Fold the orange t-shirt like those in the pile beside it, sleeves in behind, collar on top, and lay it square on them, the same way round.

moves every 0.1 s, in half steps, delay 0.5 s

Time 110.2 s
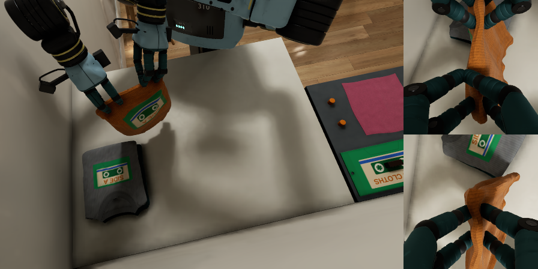C569 R440618318521594473443534575002t517498630i519515630m481517629r481500629e395573402 L462616334480582447443534575000t519497629i519488630m481500629r481518630e546579343

hold
hold
hold
hold
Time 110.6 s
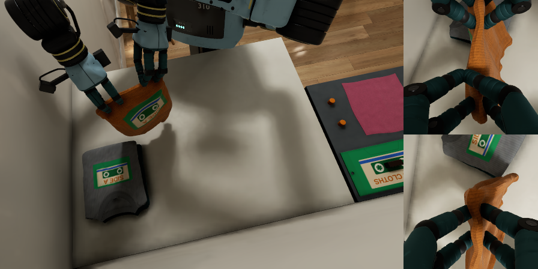C569 R440618318521594473443534575002t517498630i519515630m481517629r481500629e395573401 L462616335480582447443534575000t519497629i519488630m481500629r481518630e546579343

hold
hold
hold
hold
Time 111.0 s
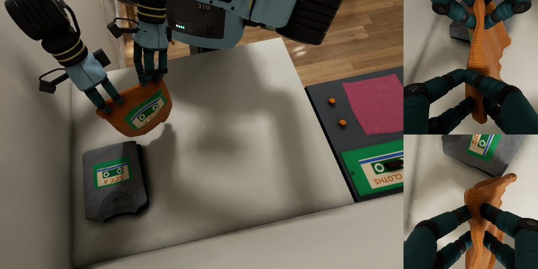C569 R440618318521594473443534575002t517498630i519515630m481517629r481500629e395573401 L462616335480582447443534575000t519497629i519488630m481500629r481518630e546579343

R500498500 L500498500
R497496497498502500500 L497496495498502500500
R494494492 L496494491
R492494490496504499500 L495494488496504499500
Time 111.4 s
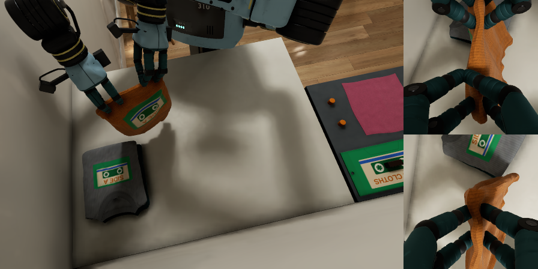C569 R440618318521594473443534575002t517498630i519515630m481517629r481500629e395573401 L462616335480582447443534575000t519497629i519488630m481500629r481518630e546579343

R489492487496506499500 L491492485496504499500
R487492486494506499500 L490492483494506499500
R485490484494506499500 L489490479494506499500
R484490482495506497500 L487490476494506499500
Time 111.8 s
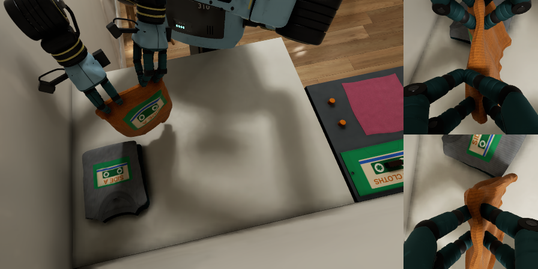C569 R440618317521594472444535575002t517498630i519515630m481517629r481500629e395573401 L462616334480582447444535575000t519497629i519488630m481500629r481518630e546579343

R483488477495508497500 L486488472495506497500
R482488475493508496500 L485488469493508496500
R480486472492510498500 L483488467492508498500
R477486469490510498500 L484488465492510498500
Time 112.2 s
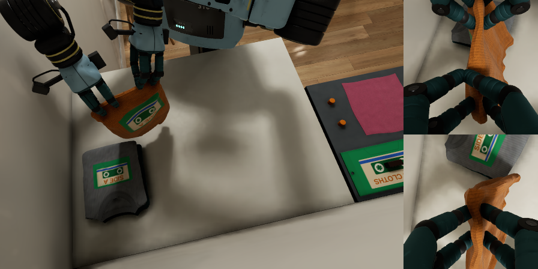C569 R438617315521593470446537576002t517498630i519515630m481517629r481500629e395573401 L460615331479581445446537576000t519497629i519488630m481500629r481518630e545579343

R475486467490510498500 L482488463490510498500
R476488463490512498500 L481488458490510498500
R475490461488512497500 L480488454488512497500
R475490459489512495500 L481488452488512497500
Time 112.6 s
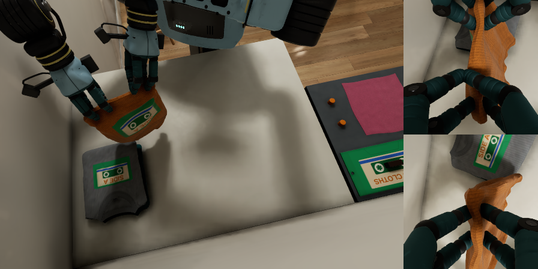C569 R435616311521592466449540576002t517498630i519515630m481517629r481500629e395574400 L457613326478580444449540576000t519497629i519488630m481500629r481518630e544580342

R475492459487512495500 L481492452488512497500
R476492457486512497500 L481494450486512497500
R476494455486512497500 L480496450486512497500
R476496455484512496500e506506485 L480496448484510496500
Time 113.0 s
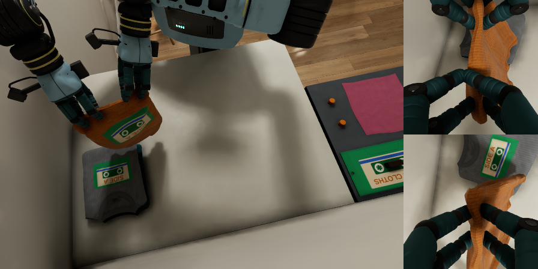C569 R431614305521590460454544577002t517498630i519515630m481517629r481500629e395575399 L454612320477577441454544577000t519497629i519488630m481500629r481518630e542581342

R476498455484512496500 L480498448484510496500
R475496453482512498500 L482498448484510496500
R475496453482512498500e495522478 L482498448484510496500
R477496453482510498500 L482498448484510496500
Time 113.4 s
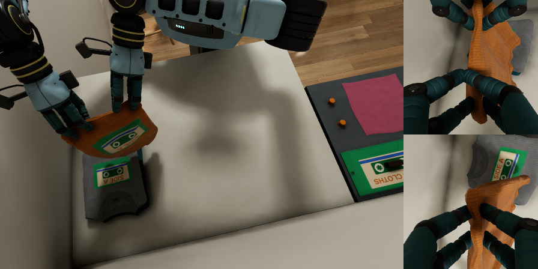C569 R427612298520586454460550577002t517497630i519515630m481517629r481500629e395576397 L451610312474574438460550577000t519497629i519488630m481500629r481518630e541582341

R477498453483510496500 L482498446483510496500
R477498451483512496500 L482498446483510496500
R480498450483512496500 L484498447483510496500
R483498451483512496500 L486498447484510496500
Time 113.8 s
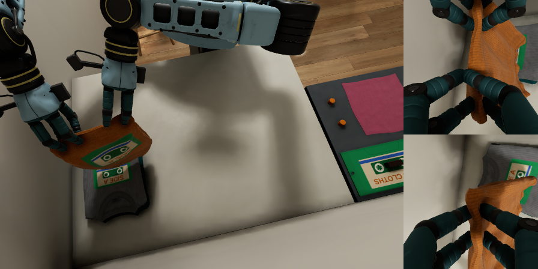C569 R423612290518582446466557575002t517497630i519515630m481517629r481500629e396577395 L447610303472570434465557575000t519497629i519488630m481500629r481518630e538583341

R487498452483510496500 L489500446484510498500
R489500452482510498500 L491498446484510498500
R492498451482512498500 L495498445482510498500
R496500452482512498500t502528479 L497500446483510496500
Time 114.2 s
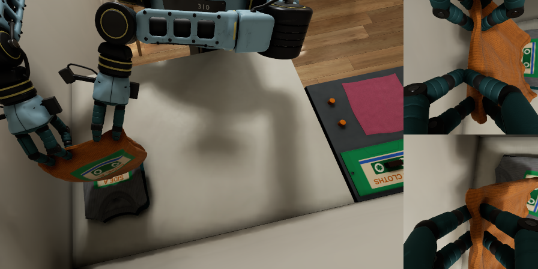C569 R418612282517576437471565571002t517497630i519515630m481517629r481499629e395581392 L444610294471565430471564571000t519497629i519488630m481500629r481518630e536585340

R498498450483510496500 L501500447483510496500
R500500449483508496500 L503500447483508496500
R503500447483506496500 L503500445483508496500
R503500447483506496500 L506502444483506496500
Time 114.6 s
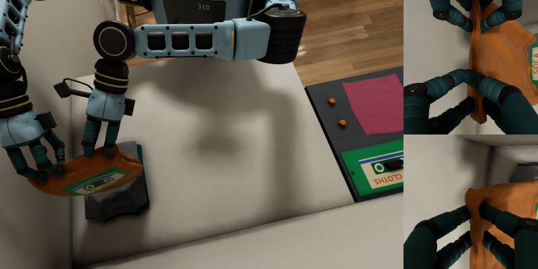C569 R416612274515570430477571566002t517497631i519515630m481517629r481499629e396583388 L441610285468559426476570567000t519497629i519488630m481500629r481518630e534587339

R505502446483506496500 L506502442483506496500
R507504446483506496500 L509502440482504498500
R507504446480506497500i500460472 L508504442482506498500
R507504446480504497500 L510506443482506498500
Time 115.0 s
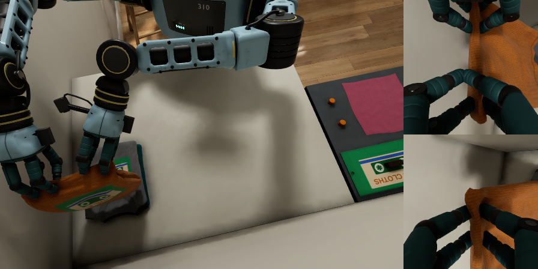C569 R415612265512563423481577561002t517497631i519515630m481517629r481499629e399585384 L441610276466553423481577561000t519497629i519488630m481500629r481518630e534589338

R509504449480504497500 L510508445483506496500
R510506451483506496500 L511508447483504496500
R511510455483506496500 L510510451483504496500
R510514459484504496500 L511512457483504496500
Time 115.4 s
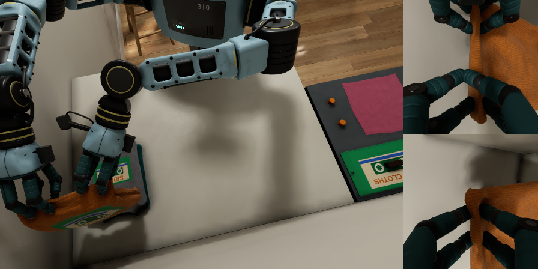C569 R416612256511556418485583554002t517497631i519515630m481517629r481499629e403589378 L441610266464547419484582555000t519497629i519488630m481500629r481518630e533592337

R509520465484502496500 L512518462484502496500
R508528469486502497500 L511526466486500497500
R506532477488502497500 L509532473488500497500
R505534487490500498500 L506534483490500498500
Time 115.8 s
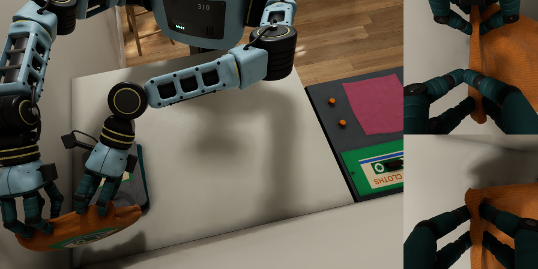C569 R417613247510547413488588546002t517497631i519515630m481517629r481499629e407595372 L443612257463540416488587547000t519497629i519488630m481500629r481518630e533595335

R503532495 L504534491
R502530500 L502530499
R501526504 L501528502
R503524505 L503528503498500500500
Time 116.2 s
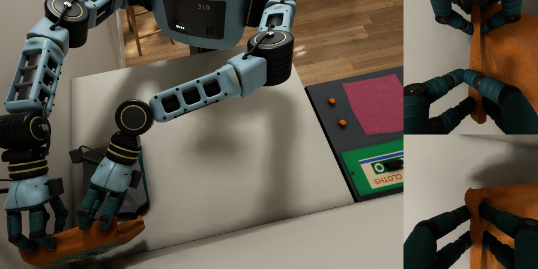C569 R418617240510541409490591540002t517497631i519514630m481517629r481499629e412601368 L444615250463534414490591540000t519497629i519488630m481500629r481518630e533598334

R503522505 L503524503
R503520505 L503522503
R500518506 L501518502
R500514506 L501514502
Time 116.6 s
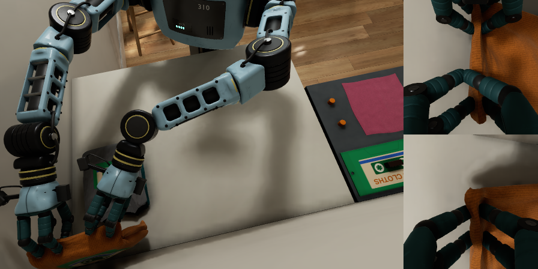C569 R418622238511538408490593537001t517497631i519514630m481517629r481499629e413605366 L444620248463531413491592537000t519497629i519488630m481500629r481518630e532601333

hold
hold
R503500505
hold
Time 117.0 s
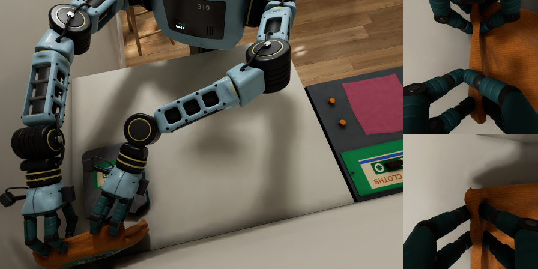C569 R418626238511538408490593537001t517497631i519514630m481517629r481499629e412606366 L445624248463531412491593537000t519497629i519488630m481500629r481518630e533602333

hold
hold
hold
R504498507
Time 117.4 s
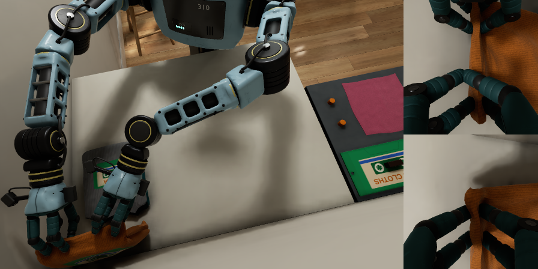C569 R418627238511538408490593537001t517497631i519514630m481517629r481499629e411607366 L445626248463531412491593537000t519497629i519488630m481500629r481518630e533603332

hold
hold
R502498507
hold
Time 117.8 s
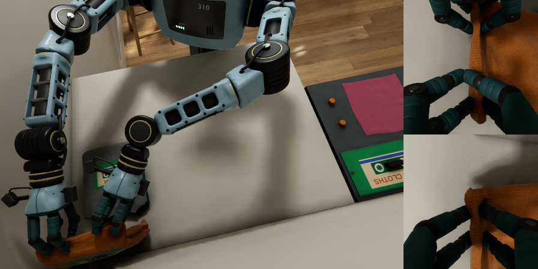C569 R418627238511538408490593537001t517497631i519514630m481517629r481499629e411607366 L445626248463531412491593537000t519497629i519488630m481500629r481518630e533603332

L501500502
hold
hold
hold
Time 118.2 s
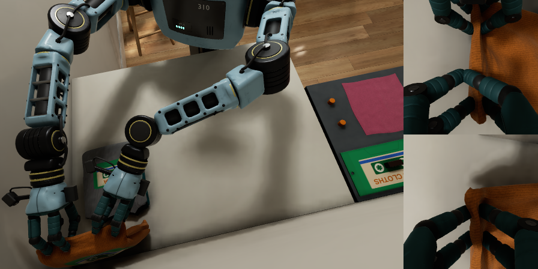C569 R419627239511538408490593537001t517497631i519514630m481517629r481499629e411606367 L445626248463531412491593537000t519497629i519488630m481500629r481518630e533603332

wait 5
R502498509 L500498506502500500500
R501498513502500500500 L500498510
R500496518506500501500 L498496516506500501500
R497496522508500502500 L499498520508500502500
R497496528510500502500 L498498526510500502500
R494498532512500503500 L497498528512500503500
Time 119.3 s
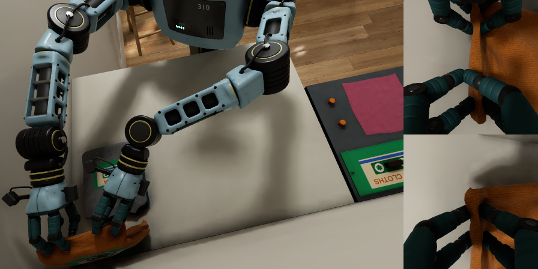C569 R419627239511538408490593537001t517497631i519514630m481517629r481499629e411606367 L445626248463531412491593537000t519497629i519488630m481500629r481518630e533603332

R493498535514500503500 L494498532514500503500
R493498537516500504500e490470514 L493496535516500504500
R492500541520502503500e492470517 L492496539519500505500
R493500544519502505500e488474516 L491496543521500505500
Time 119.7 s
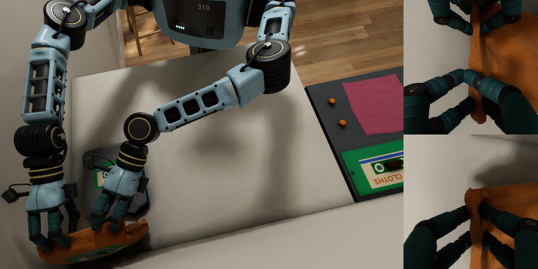C569 R418627240511540409490592539001t517497631i519514630m481517629r481499629e409604368 L444626249463533413490592539000t519497629i519488630m481500629r481518630e533603332

R493502546519500505500e481484518 L491500543519500505500
R490504547519500505500 L491504545517500504500
R490510547517500504500 L491510545517500504500
R491516545517500504500 L491516543517500504500
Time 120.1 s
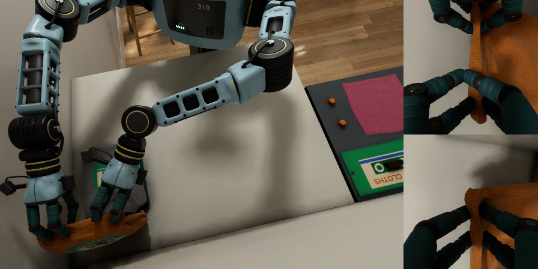C569 R417627246510547412488588546002t517497631i519515630m481517629r481499629e407599371 L443626255462539416488588547000t519497629i519488630m481500629r481518630e534601333

R491522543516500504500 L492522541516500504500
R491526543516500504500e476504513 L492526541516500504500
R492528541516500504500 L492528539516500504500e500502500
R492528541516500504500 L492528539514502503500
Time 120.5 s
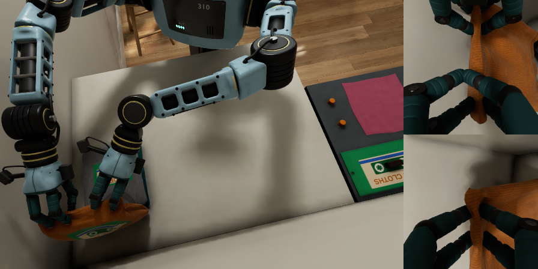C569 R415628253508557418486582555002t517497631i519515630m481517629r481499629e404595374 L441627261461547421486582555000t519497629i519488630m481500629r481518630e534600333

R492528539514500503500e479506511 L492528539512502503500
R494528540512500503500e476510513 L495530538512500503500
R495530538510500502500 L495530536510500502500
R493532535508500502500 L493530535510500502500
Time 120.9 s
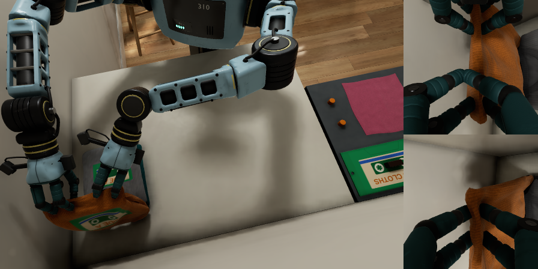C569 R414632259507564423484577562001t517497630i519515630m481517629r481499629e400592378 L440630268460553425484576562000t519497629i519488630m481501629r481518630e535600333

R493532535508500502500 L493532535510500502500
R493532535510500500500e481510512 L494532533510500502500
R493532535510500502500e479514509 L494534533508500502500
R494534533510500502500e479516509 L494534533508500502500i500539471
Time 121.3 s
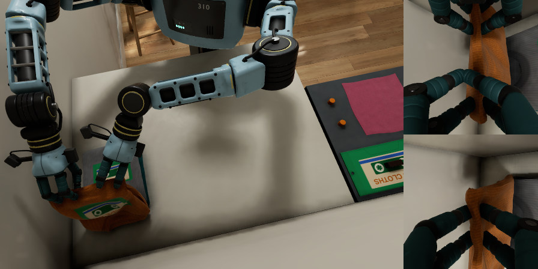C569 R412637265506569428483572567001t517497630i519515630m481517629r481500629e396592381 L438635274459557429483572568000t519497629i519488630m481501629r481518630e535600333

R494534533510500502500 L494534533508500502500
R494536533510500502500 L494534533508500502500
R493534535508500502500e484512508 L496534534508500502500
R493534535508502502500t502528480e479520511 L496534534508500502500
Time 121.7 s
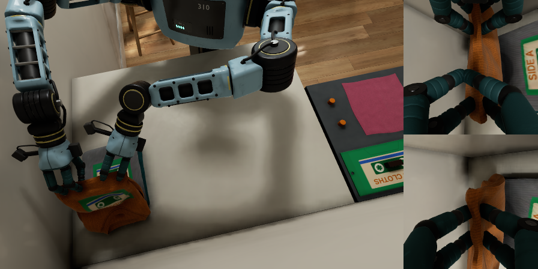C569 R411642270505572430482569570001t517497630i519515630m481517629r481500629e393593383 L437640278458560432482568571000t519497629i519488630m481501629r481518630e535601332

R493534535508500502500 L496532534508500502500
R496534534508500502500 L494532533508500502500
R494532533508500502500 L494532533508500502500
R496532534508500502500 L494532533508500502500
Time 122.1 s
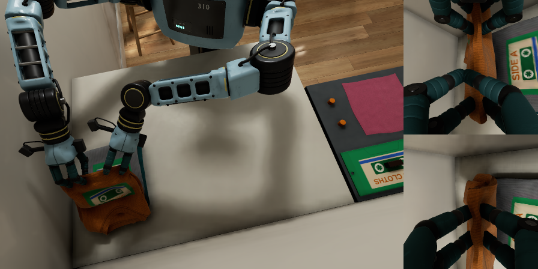C569 R409648276504576435481565574001t517497630i519515630m481517629r481500629e389594386 L435646284457562434481565574000t519497629i519488630m481501629r481518630e534603332

R496532534508500502500e485514511 L496532534508500502500
R496532534508500502500e483522510 L496532534508500502500
R494530532508500502500e483522510 L497530530
R495528530 L495528528506500501500
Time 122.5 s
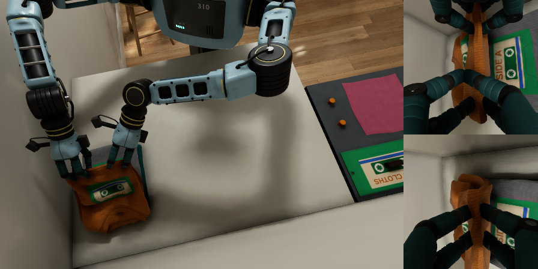C569 R408654281503578438480562576001t517497630i519515630m481517629r481500629e386597388 L434652289457565437481562576000t519497629i519488630m481501629r481518630e534605331

R495524528506502501500 L496524526
R498522524506500501500 L496522524506500501500
R497518520 L499520520
R498516518504500501500 L500516516504500501500
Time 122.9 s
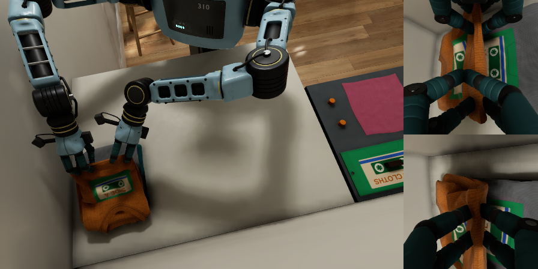C569 R407659286502580441480558579001t517497630i519515630m481517629r481500629e383598390 L433657294456567440480558579000t519497629i519488630m481501629r481518630e533607331

R499512514504500501500 L499512514
R499510512 L499510512
L500506508502500500500
hold
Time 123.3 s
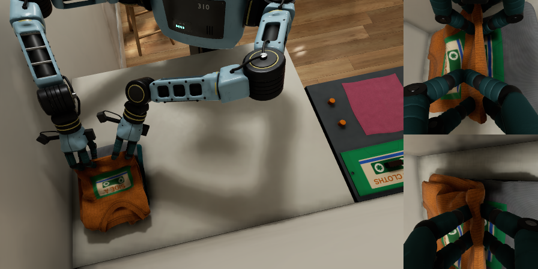C569 R406663290502582443480556580001t517498630i519515630m481517629r481500629e381600392 L432661298456568441479556580000t519497629i519488630m481501629r481518630e532609331

hold
hold
hold
hold
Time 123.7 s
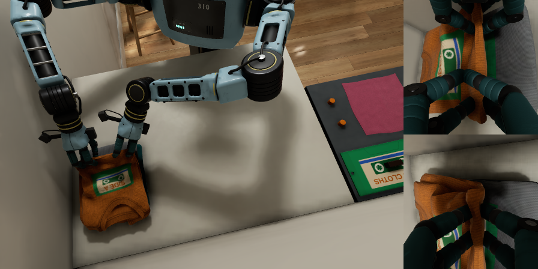C569 R405666292502583445479554581001t517498630i519515630m481517629r481500629e380601393 L431664300456569442479555581000t519497629i519488630m481501629r481518630e531610331

R502498500
R502498499
hold
hold
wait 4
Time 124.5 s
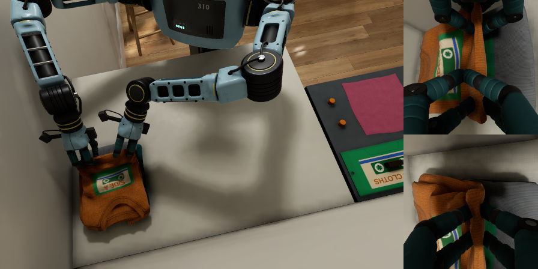C569 R405666293502583445479554581001t517498630i519515630m481517629r481500629e380601393 L431664300456569443479554581000t519497629i519488630m481501629r481518630e531610331

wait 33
R501500504 L503500503
R500500506502502500500 L502500507502500500500
R500502510506502501500 L501504511504500501500
R501504515508500502500 L499504514508500502500
R500508518510500502500 L498508518509500504500
R499508522510500502500 L497508520509500504500
R496508524510500502500 L499508522512500503500
R496508524512500503500 L499508522512500503500
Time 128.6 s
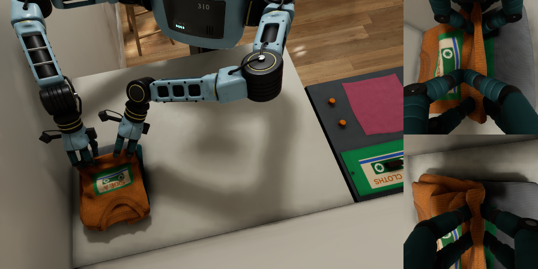C569 R405666293502583445479554581001t517498630i519515630m481517629r481500629e380601393 L431664301456569443479554581000t519497629i519488630m481501629r481518630e531610331

R496508524512500503500 L497508522512502503500
R497508522512500503500 L497508522510500502500
R497508522510500502500e496510501 L497506522510500502500
R497506520510500502500e493514502 L499506520508500502500m500534469
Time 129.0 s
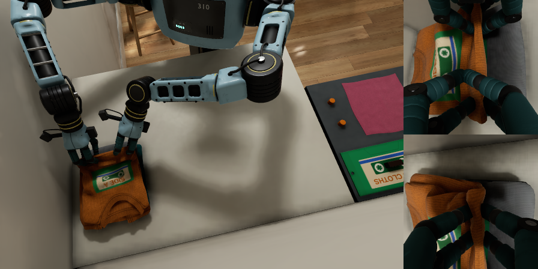C569 R405668295501586449479550584001t517498630i519515630m481517629r481500629e380601394 L431665303455571446478550584000t519497629i519488630m481501629r481518630e531611331

R498504518 L500504516508500502500
R499504514 L501504513
L500502508
R503500505501500502500
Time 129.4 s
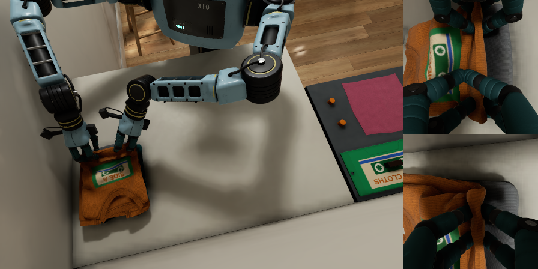C569 R404669299499589454478545587001t517498630i519515630m481518629r481500629e379601394 L430667306453573450478545587000t519497629i519488630m481501628r481518630e531612331

hold
hold
hold
hold
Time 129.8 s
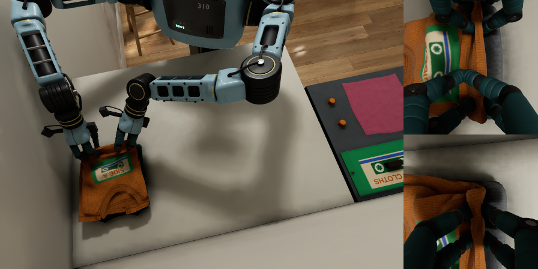C569 R403670301499590457478541588001t517498630i519515630m481518629r481500629e378603395 L429668309453575453478541588000t519497629i519488630m481501628r481518630e531613331

R501498502502502500500t502522484i500464476m500467480r500529475 L503500503501500502500t500481486i500534477m500529476r500464479
Rt502502495i500483491m500484493r500507492 L503500503503500503500t500502497i500515492m500506493r500482492
R501500502504500501500t502480501i500506500m500505501r500480502 Lt500522502i500491500m500479502r500504500
R501500502504500501500t501474501i500515501m500512502r500472502 L502500500506500501500t500526502i500482502m500471503r500511501
